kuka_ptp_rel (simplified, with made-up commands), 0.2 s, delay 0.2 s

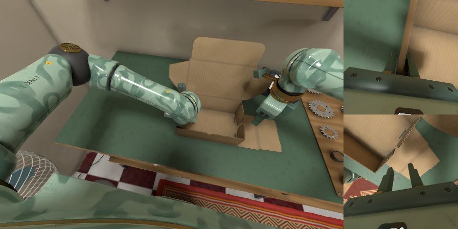R joints 80 49 -79 111 114 -112 41, 452 -222 118, 1 -1 -100, 82 -57 1, 35. L joints 86 16 -110 105 77 -97 128, 461 51 25, 42 10 -90, 0 -99 -11, 20. Torso joints 324. Base. Head 12 57. Camera 139 16 530, 54 11 -83, 21 -98 0

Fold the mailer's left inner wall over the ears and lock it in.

R: PTP_REL {A1 1.10, A2 1.89, A3 -1.49, A4 0.68, A5 -0.21, A6 0.91, A7 10.73}
R: GRIP(14.6)
L: GRIP(20.2)
